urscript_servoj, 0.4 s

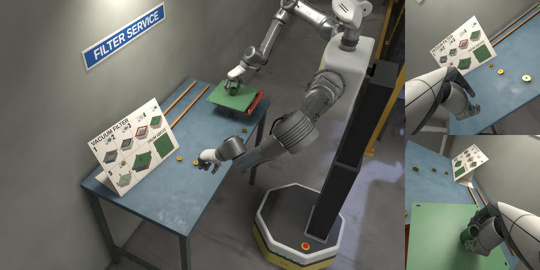R joints 87 56 -126 112 6 -19 95, 586 -134 150, -1 0 -100, 71 71 0, 29, tips 15 31 134, 26 75 135, 7 76 135, -11 46 60. L joints 22 108 -78 123 -12 -18 111, 422 503 174, 0 0 -100, -100 0 0, 9, tips 16 -33 134, 16 -69 135, 7 -47 80, -11 -44 71. Torso joints 854. Base. Camera 10 1354 1250, 34 -65 -68, -88 -47 0
servoj([1.5247, 0.9795, -2.2004, 1.9518, 0.1121, -0.3321, 1.6555]) # right
rq_move(184) # right
set_thumb([0.015, 0.031, 0.134]) # right
set_index([0.026, 0.075, 0.135]) # right
set_middle([0.007, 0.076, 0.135]) # right
set_ring([-0.011, 0.046, 0.060]) # right
servoj([0.3875, 1.8936, -1.3530, 2.1444, -0.2062, -0.3141, 1.9398]) # left
rq_move(232) # left
set_thumb([0.016, -0.033, 0.134]) # left
set_index([0.016, -0.069, 0.135]) # left
set_middle([0.007, -0.047, 0.080]) # left
set_ring([-0.011, -0.044, 0.071]) # left
set_torso([0.854])
set_base([0.000, 0.000, 0.0000])

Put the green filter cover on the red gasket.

servoj([1.4926, 1.0459, -2.1906, 1.9908, 0.0670, -0.3351, 1.6374]) # right
rq_move(220) # right
set_thumb([0.016, 0.059, 0.124]) # right
set_index([0.024, 0.060, 0.131]) # right
set_middle([0.006, 0.063, 0.131]) # right
set_ring([-0.011, 0.045, 0.061]) # right
servoj([0.3864, 1.8943, -1.3530, 2.1449, -0.2112, -0.3144, 1.9443]) # left
set_thumb([0.015, -0.033, 0.134]) # left
set_middle([0.007, -0.048, 0.080]) # left
set_base([0.000, 0.000, 0.0001])
